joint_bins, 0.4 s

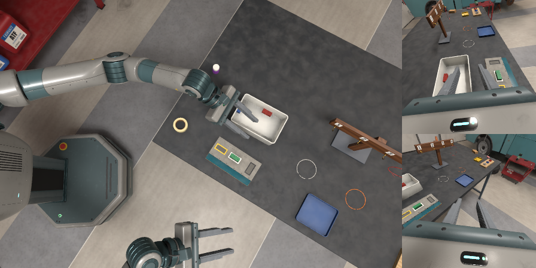R joints 101 41 -90 102 -131 71 69, 817 -229 188, 82 -2 -57, -2 -100 0, 46. L joints 70 20 -42 67 -124 61 -4, 927 124 100, 69 -45 -57, -55 -84 0, 57. Torso joints 521. Camera 754 -57 978, 0 19 -98, 100 -5 -1

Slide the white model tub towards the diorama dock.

128 128 128 128 128 128 128 92 125 127 127 125 128 124 126 97 128
